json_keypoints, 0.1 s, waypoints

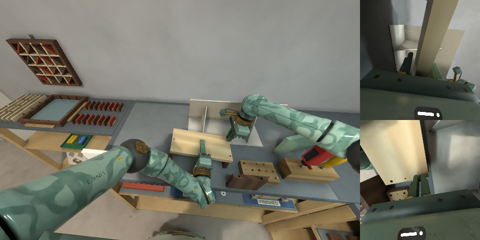R 520 -200 120, 0 16 -99, 100 0 0, 6. L 477 -64 109, 100 0 0, 0 -16 99, 36. Base. Head 5 46. Camera 130 6 627, 70 6 -72, 8 -100 0
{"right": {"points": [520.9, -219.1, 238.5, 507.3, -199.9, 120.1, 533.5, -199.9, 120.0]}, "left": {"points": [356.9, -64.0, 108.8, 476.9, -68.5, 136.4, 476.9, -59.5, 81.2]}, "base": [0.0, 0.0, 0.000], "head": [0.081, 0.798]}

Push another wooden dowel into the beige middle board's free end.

{"right": {"points": [519.5, -218.3, 236.0, 510.5, -199.0, 117.5, 530.8, -199.2, 117.6]}, "left": {"points": [357.2, -63.4, 108.3, 477.1, -67.8, 136.4, 477.3, -59.1, 81.2]}, "base": [0.0, -0.1, 0.000], "head": [0.074, 0.798]}
